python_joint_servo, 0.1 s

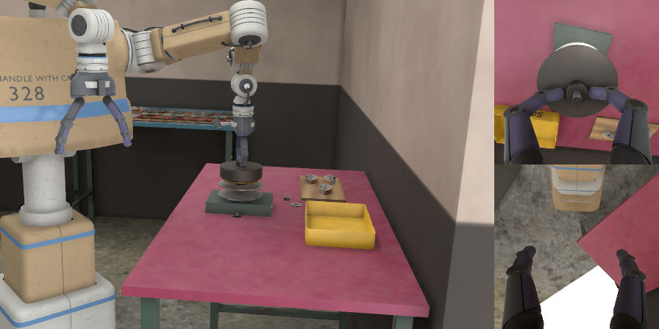R joints 127 -10 -98 98 -70 33 111, 284 8 280, 0 0 -100, 0 100 0, 126, tips 0 -74 146, 0 74 147. L joints 111 23 104 130 62 0 86, 131 535 132, 0 0 -100, -84 55 0, 35, tips 0 25 130, 0 -26 131. Torso joints 540. Base. Camera 1329 -482 513, -73 64 -23, 65 76 3
right.servo_j([2.218, -0.166, -1.715, 1.708, -1.215, 0.581, 1.934])
right.gripper.move(0.126)
right.move_thumb(0.000, -0.074, 0.146)
right.move_index(0.000, 0.074, 0.147)
left.servo_j([1.929, 0.408, 1.811, 2.271, 1.082, 0.002, 1.494])
left.gripper.move(0.035)
left.move_thumb(0.000, 0.025, 0.130)
left.move_index(0.000, -0.026, 0.131)
torso.move(0.540)
base.move(0.000, 0.000, 0.000)

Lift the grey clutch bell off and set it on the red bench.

right.servo_j([2.218, -0.165, -1.714, 1.710, -1.215, 0.580, 1.935])
left.servo_j([1.928, 0.408, 1.812, 2.272, 1.081, 0.002, 1.494])
left.gripper.move(0.029)
left.move_thumb(0.000, 0.022, 0.130)
left.move_index(0.000, -0.021, 0.131)
